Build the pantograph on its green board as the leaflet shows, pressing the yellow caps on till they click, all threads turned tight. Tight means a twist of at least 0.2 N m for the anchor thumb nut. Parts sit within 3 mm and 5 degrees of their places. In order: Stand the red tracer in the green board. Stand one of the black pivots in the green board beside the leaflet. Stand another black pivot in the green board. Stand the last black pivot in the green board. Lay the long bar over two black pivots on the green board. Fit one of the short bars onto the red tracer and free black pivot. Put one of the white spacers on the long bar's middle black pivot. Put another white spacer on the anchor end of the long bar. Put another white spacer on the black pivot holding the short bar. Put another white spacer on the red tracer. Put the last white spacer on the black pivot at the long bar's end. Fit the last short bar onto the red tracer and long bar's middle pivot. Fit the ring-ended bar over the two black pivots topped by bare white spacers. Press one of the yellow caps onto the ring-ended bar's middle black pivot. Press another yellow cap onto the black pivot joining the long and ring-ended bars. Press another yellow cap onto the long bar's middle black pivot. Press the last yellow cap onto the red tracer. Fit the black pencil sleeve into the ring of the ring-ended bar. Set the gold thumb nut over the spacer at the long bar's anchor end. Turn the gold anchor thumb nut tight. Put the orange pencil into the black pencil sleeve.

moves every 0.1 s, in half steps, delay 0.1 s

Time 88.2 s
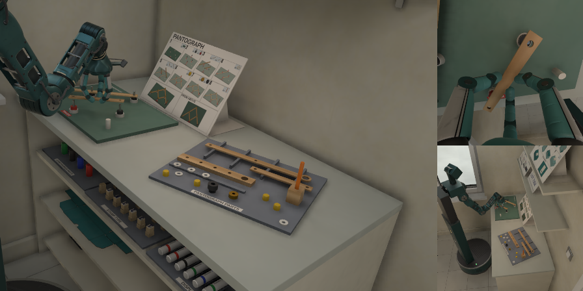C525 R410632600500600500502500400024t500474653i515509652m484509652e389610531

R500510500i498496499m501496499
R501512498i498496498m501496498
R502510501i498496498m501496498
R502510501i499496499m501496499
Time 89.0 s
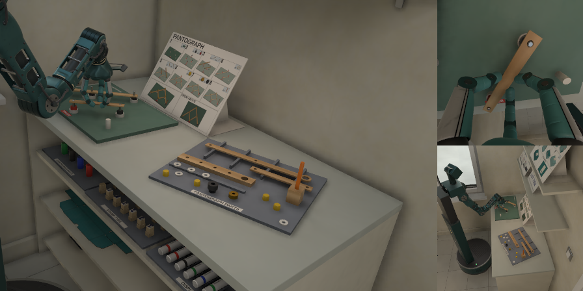C525 R410637600500600500503500400025t500474653i515509652m484509652e388611529

R498512499i499496499m501496499
R498512499i498496499m501496499
R500512500i498496499m501496499
R500510500i498496499m501496499
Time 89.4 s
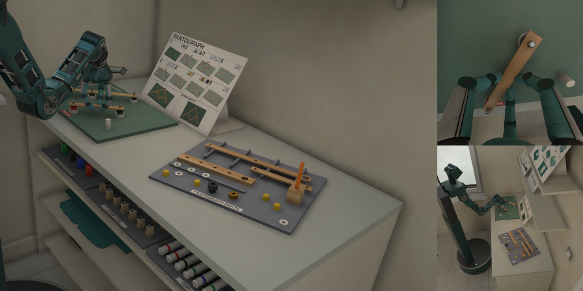C525 R410639600500600500503500400025t500474653i515509652m484509652e388612528

R500506500i498496498m501496499
Ri498496498m501496499
Ri499496498m501496499
Ri499496499m501496499
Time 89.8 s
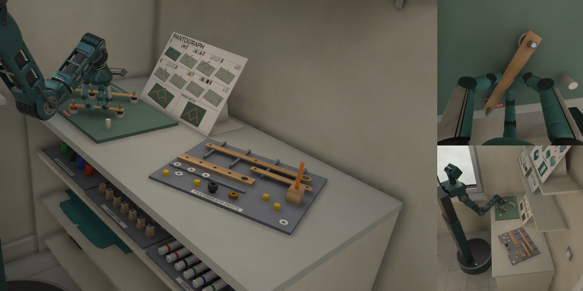C525 R410640600500600500503500400024t500474653i515509652m484509652e388612528

R500500500498500499500t500506498i499497499m501497499
Rt500502500i499499500m500499500
R500500500500500500500t500499500i501500500m499500500
Rt500499500m499501500
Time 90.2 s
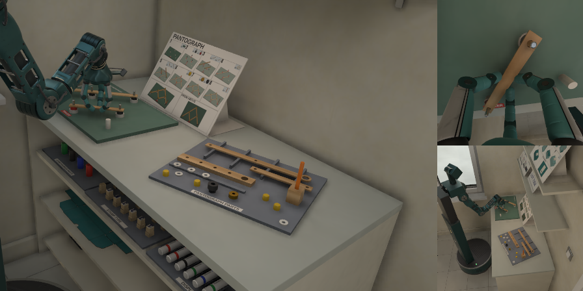C525 R410640600500600500503500400025t500474653i516509652m484509652e388612528

Rt500498500i502501500m498501500
Rt500498500i502501500m497502500
Rt500495499i506503500m494503500
Ri509505500m492504500
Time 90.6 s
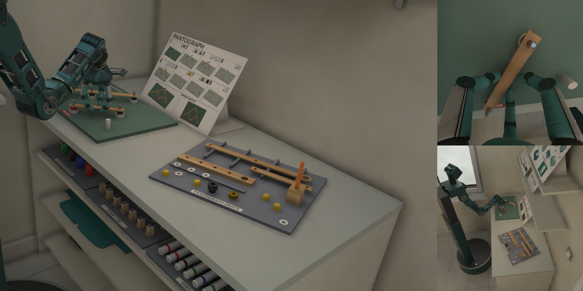C525 R410640600500600500503500400031t500471653i517510652m481511652e388612528

Rt500498499
Rt500501500m496502501
R500498500t500502500i498499500m501499501
R503482500t500507500i496498500m503498500
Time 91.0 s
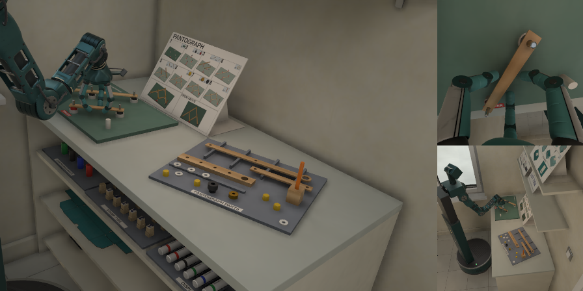C525 R410640600500600500503500400044t500468652i525515652m475515652e388612528

R508464493t500510500m504497500
R526452475500504500500t500505500i496498500m505497500
R548452456500508500500t500504500i496498500
R563458442500510500500t500503499i495497498m504497498
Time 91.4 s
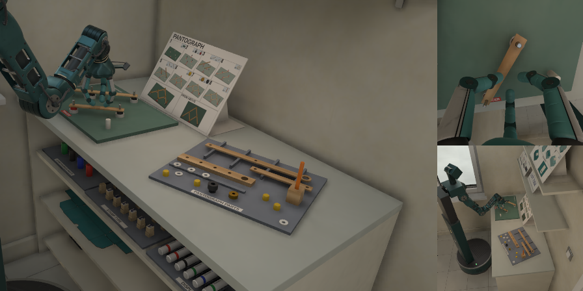C525 R416631595500600500500500400030t500477652i520512652m480512653e391611528

R572468434499512502500t500501500i499499500m502499500
R577476430499512502500t500502499i498499499m503498499
R577480430498512499500t500500501i501500501m500500501
R577484430498512499500t500502499i498499499m502499499
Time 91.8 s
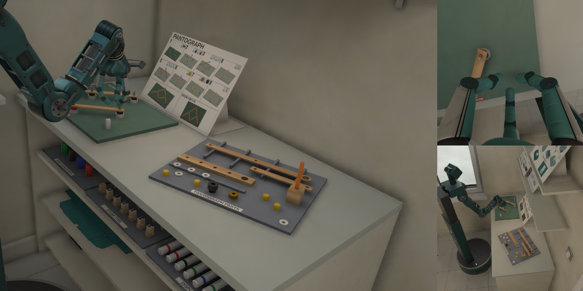C525 R430626582499600500492500400024t500479652i518510652m483510652e397611525

R577486430500512500500t500500501i501500501m499501501
R578488429500512500500
R578490429498512499500
R577494428498512499500
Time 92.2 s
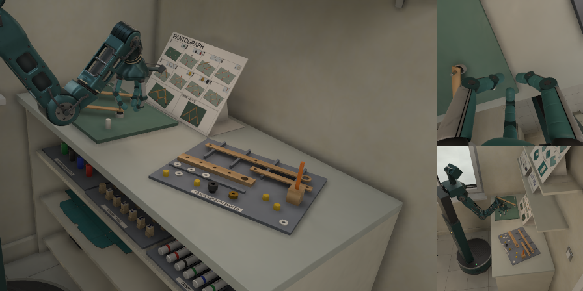C525 R447623566500600501483501401025t500479653i518511652m482510653e405610519

R577496430498512499500
R577498430498512499500
R578498429500512500500
R578500429500512500500
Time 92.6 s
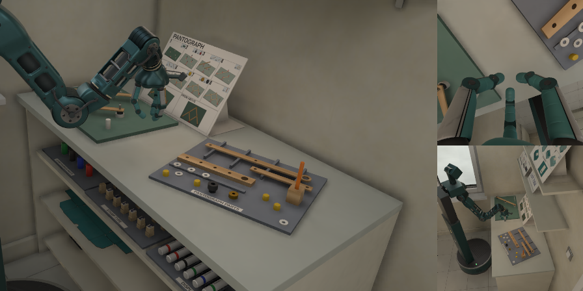C525 R464622550500600500474500403026t500479653i519511653m482510653e413608513

R577502430498514499500
R577504430498514499500
R577506430498512499500
R577508430500512500500
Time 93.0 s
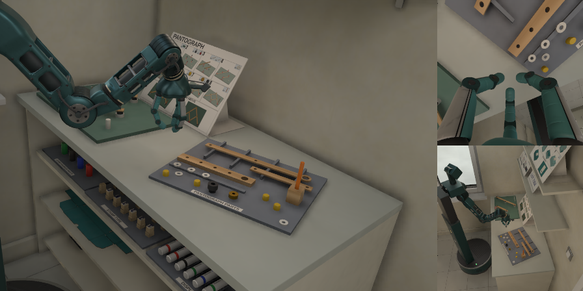C525 R481623535499600500465500406026t500479653i519511653m482510653e422604506

R577510430500512500500
R577516430498512499500
R574522431500512497500
R563528442500510497500
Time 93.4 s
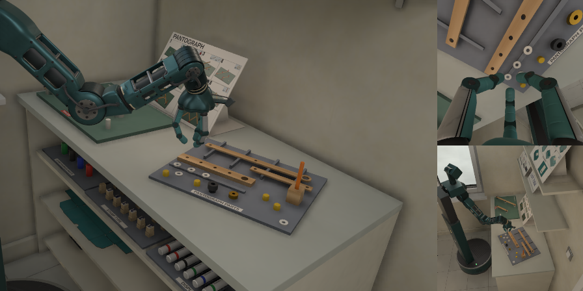C525 R498626520499600500456499410026t500479653i519511653m482510653e431598499

R548530456500508497500
R530528473
R515524486
R506516495
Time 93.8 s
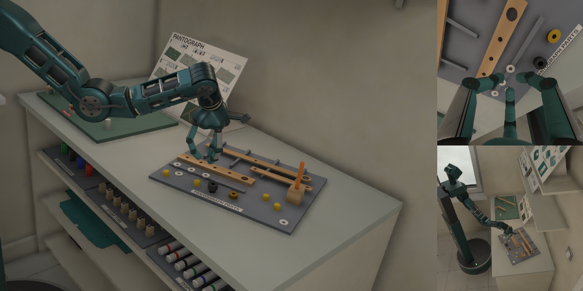C525 R508632511500600500452500412026t500479653i519511653m482510653e436593494

R503510500
hold
R499502502
hold
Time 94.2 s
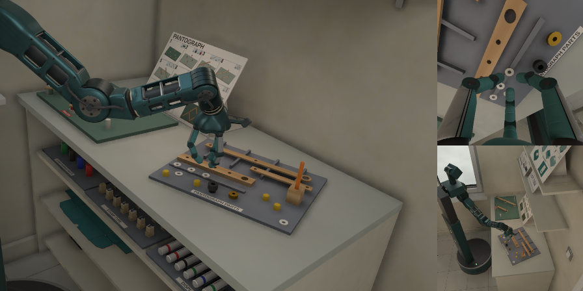C525 R508634511500600500452500412026t500479653i519511653m482510653e436593494

hold
R499516502
R499532502500502500500
R499534502
R500530500
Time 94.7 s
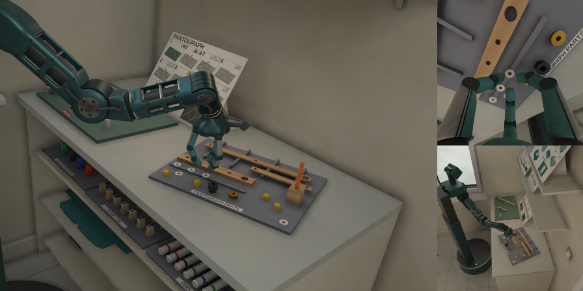C525 R508638511500600500452500412026t500479653i519511653m482510653e435594494

R500526500
R498522499
R500512500
hold
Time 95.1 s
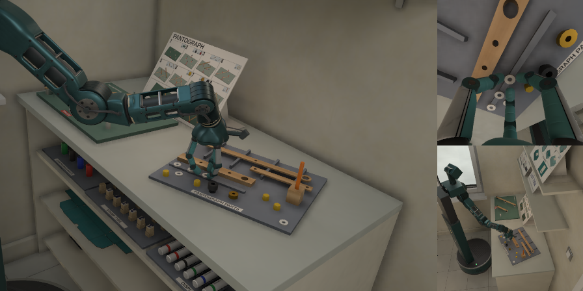C525 R508643511500600500451500413026t500479653i519511653m482510653e434595494

R500500500
Rt500504500i497498500m503498500
Rt500506500i495497500m505497500
Rt500506500
Rt500506500i495497500m506497500
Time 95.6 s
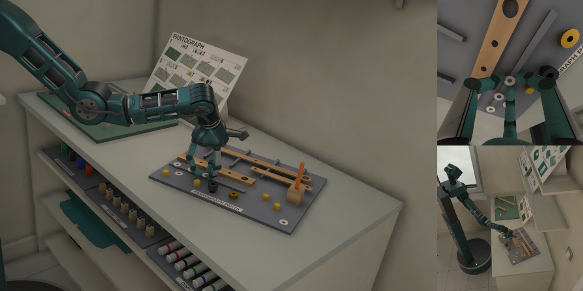C525 R508644511500600500451500413019t500484653i515509653m484509653e434595494

Rt500506500i495497500m506496499
Rt500502499i498499499m503498498
Rt500504497i495497496m507496495
Rt500504497i495497496m507496496
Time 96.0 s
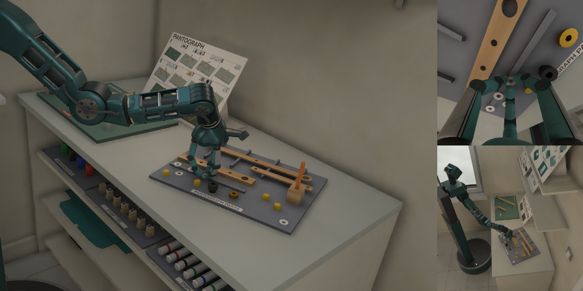C525 R508644511500600500451500413011t500488653i512507653m487507653e434595494

Rt500505499i495497498m506496498
Rt500504499
hold
hold
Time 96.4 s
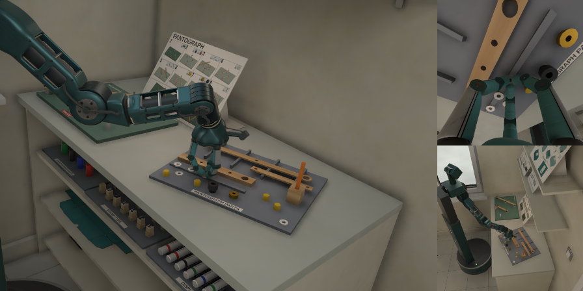C525 R508643511500600500451500413007t500490652i511506652m489506652e434595494

R492482507499498502500
R484462518499496502500
R468452539500494500500
R447454558500490500500
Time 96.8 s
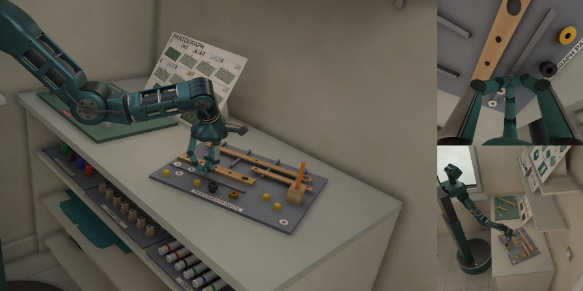C525 R507640513500600500453500412007t500490652i511506652m490506652e434596495

R436460572500488500500
R432470577500488500500
R431476578500486503500
R431478578500486503500
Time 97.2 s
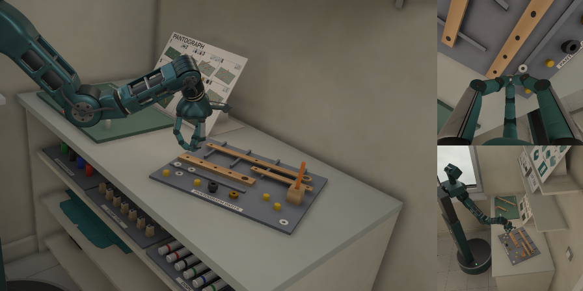C525 R494631527501600500460500408007t500490652i511506652m490506652e427601501

R430482580502486501500
R428484579500486500500
R430486580500486500500
R430488580500488503500
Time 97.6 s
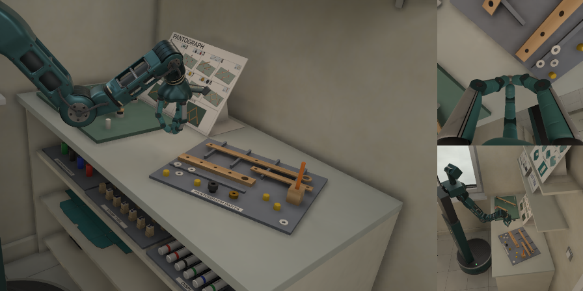C525 R478627544501600500470500405007t500490652i511506652m490506652e420605509

R430488580500488503500
R430488580500486500500
R430492580500486500500
R430494580502486501500
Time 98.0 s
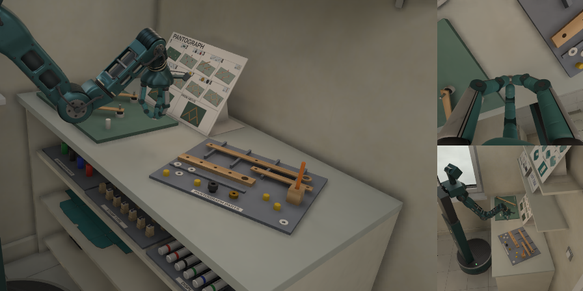C525 R463624562500600499480499402007t500490652i511506652m490506652e414606518

R430492580502486501500
R430492580502486501500
R430494580500486500500
R430494580500484500500
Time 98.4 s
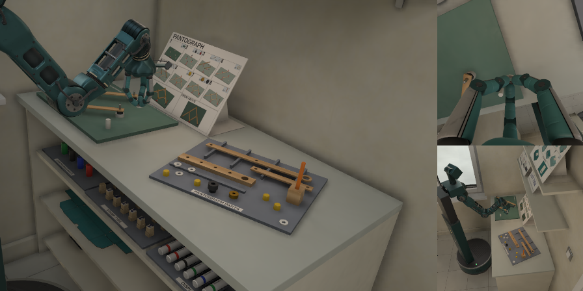C525 R446622582500600500492500400007t500490652i511506652m490506652e407605529

R430494580502484501500
R430496580502486501500
R430496580500486500500
R430496580500486500500
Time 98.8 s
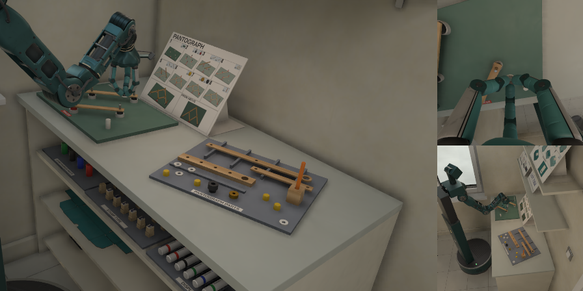C525 R432622597500600499502499400007t500490652i511506652m490506652e403603536

R427498580502486501500
R427500580503486500500
R430502580503486500500
R430504580502486501500
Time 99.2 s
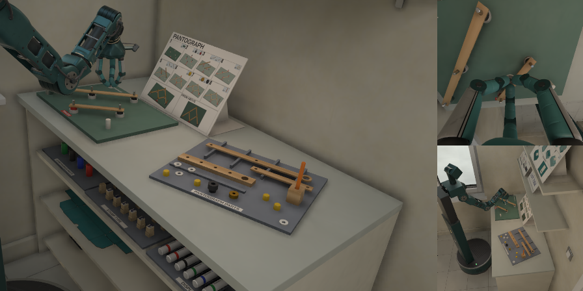C525 R416621615500600499512499401007t500490652i511506652m490506652e396598546

R431510578500486500500
R432516577501486498500
R442522567503488500500
R455526554502492501500
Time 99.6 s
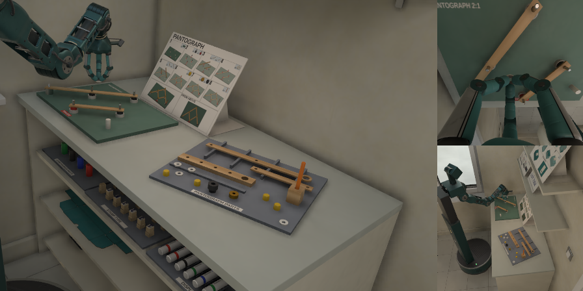C525 R399624634500600499524499403007t500490652i511506652m490506652e388588558

R473526532502494501500
R486522515
R495516506
R499510502
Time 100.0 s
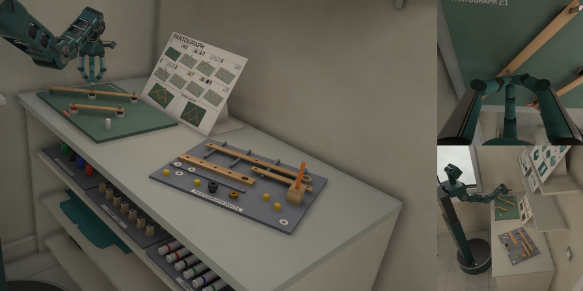C525 R394629640500600499528499404007t500490652i511506652m490506652e386586561

hold
hold
hold
R500502500
R499508502
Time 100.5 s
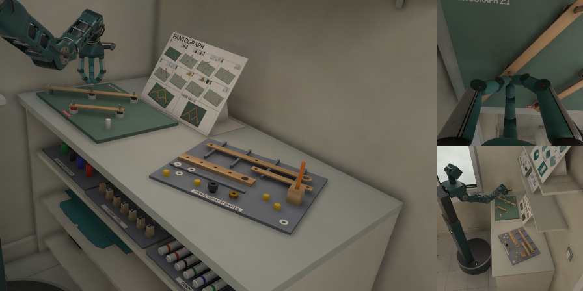C525 R394630640500600500528500404007t500490652i511506652m490506652e386586560

R499512502
R500510500
R500510500
R500512500
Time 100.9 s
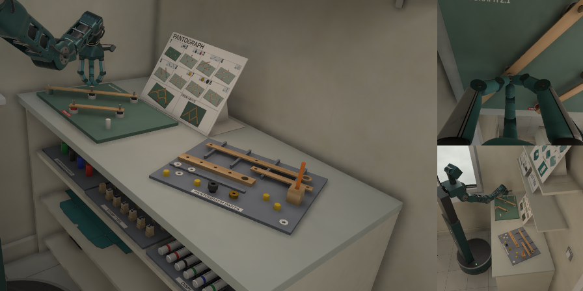C525 R394632641500600500528500404007t500490652i511506652m490506652e386587560

R500512500
R500512500
R500512500
R500512500
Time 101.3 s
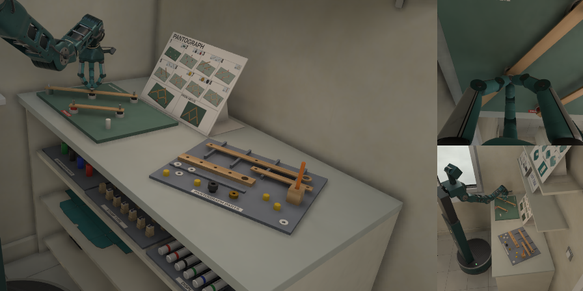C525 R394635641500600500528500404007t500490652i511506652m490506652e386587560

R501512498
R501510498
hold
hold
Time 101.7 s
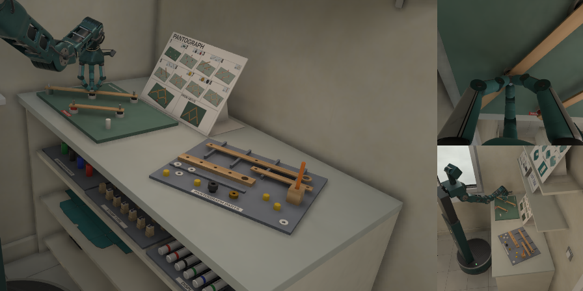C525 R394637641500600500528500404007t500490652i511506652m490506652e386587560

R500502500
hold
Rt500502499i496498498m504498498
Rt500497500i501500499m499501499
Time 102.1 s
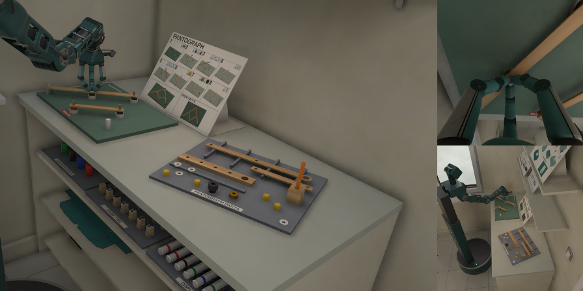C525 R394637641500600500528500404007t500490652i511506652m490506652e386587560

Rt500491500i506503500m494504500
Rt500490500i507504500m492505500
Ri507504501
hold
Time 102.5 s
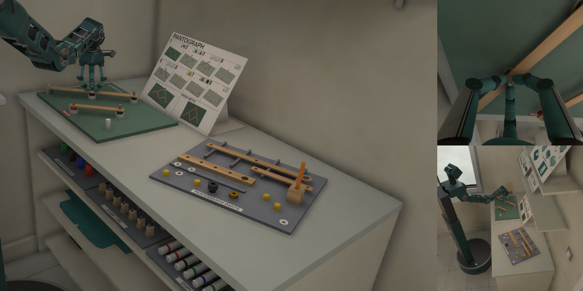C525 R394637641500600500528500404021t500481652i516509652m484509652e386587559

hold
hold
R500490500
R501470498
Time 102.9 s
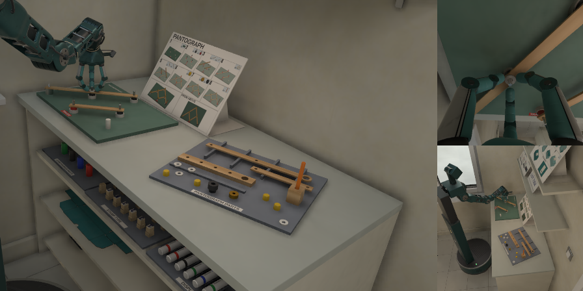C525 R394637641500600500528500404026t500479652i519511652m482511652e386587559

R512456487500502500500
R530450463500506500500
R547456440500510500500
R562466427500514500500
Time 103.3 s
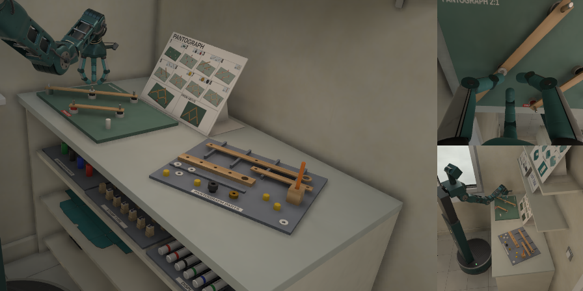C525 R398627635500600500525500403026t500479652i519511652m482511652e388589558

R570476417499516502500
R571484416497516500500
R571488416498514499500
R571490416498514499500
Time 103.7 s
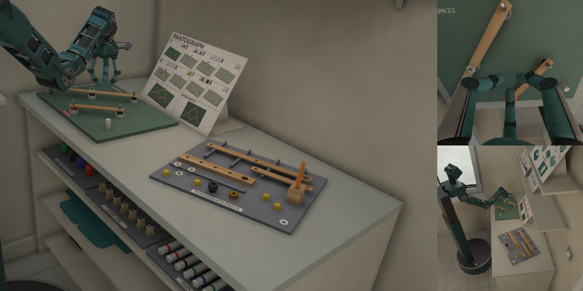C525 R413622618500600501514501401026t500479652i519511652m482511652e394597548

R572494414497516500500
R572496414499516502500
R571496416500516500500
R571498416498516499500
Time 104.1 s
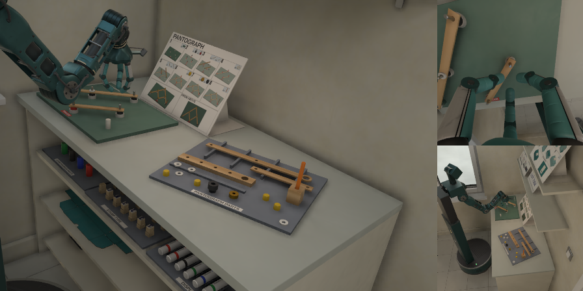C525 R429621599500600501502501400026t500479652i519511652m482511652e400603538

R571498416497516500500
R571500416497516500500
R570500417498514499500
R571500416500514500500
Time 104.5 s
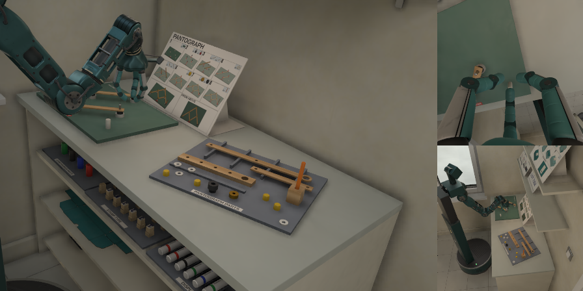C525 R444621581500600500490500401026t500479652i519511652m482511652e406606528

R571502416500516500500
R571502416498516499500
R570502417498516499500
R571504416498516499500
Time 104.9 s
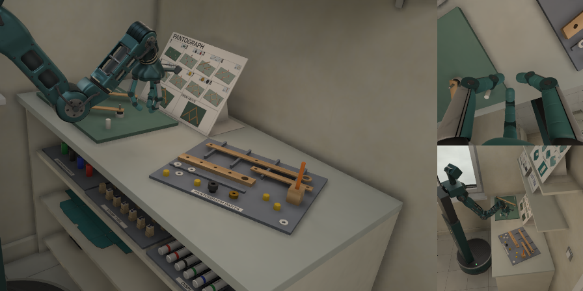C525 R459621562500600500478500402026t500479652i519511652m482511652e412607519

R571506416500516500500
R570506417500514500500
R570508417498514499500
R571512416498516499500
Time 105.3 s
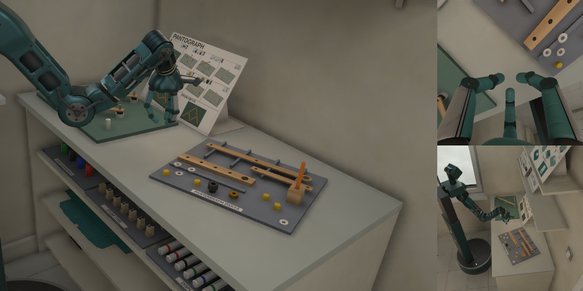C525 R475622544500600501467501405026t500479652i519511652m482511652e419605510

R570516417500516500500
R568520419500514500500
R564524425498512499500
R554532435498512499500
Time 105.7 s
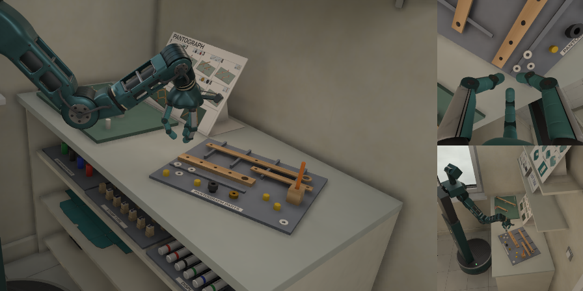C525 R490626525499600501457500410026t500479652i519511652m482511652e426602502

R538532453498510499500
R519528474
R510520490
R504514498
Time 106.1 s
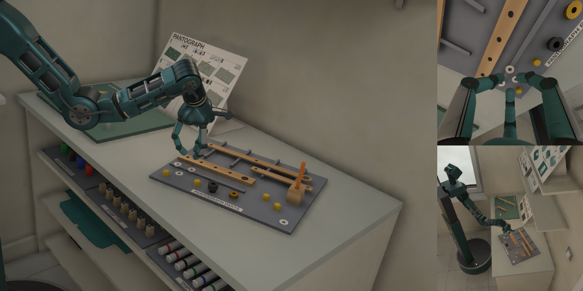C525 R497633517499600500452500412026t500479652i519511652m482511652e428601497

R500508500
hold
hold
hold
R499516502
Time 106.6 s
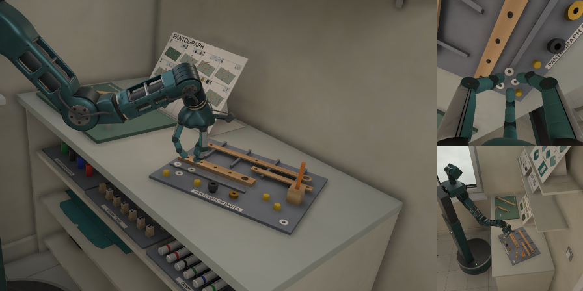C525 R498634516500600500452500412026t500479652i519511652m482511652e428601497

R502530501
R502534501
R502530501
R499526502
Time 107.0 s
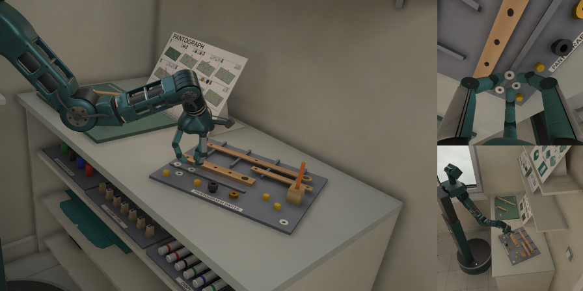C525 R498639517500600500452500412026t500479652i519511652m482511652e427602497

R500522500
hold
R500504500
hold
